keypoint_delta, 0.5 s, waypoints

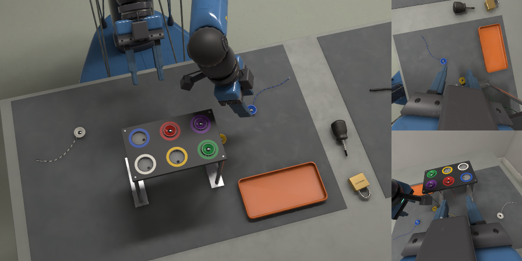R -71 905 521, 18 55 -81, -98 0 -22, 44. L 147 989 508, 44 90 -6, -14 0 -99, 46. Camera 1128, 3 91 40, 100 -3 0

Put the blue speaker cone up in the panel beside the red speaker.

R501501505 L534595530517503532477502531
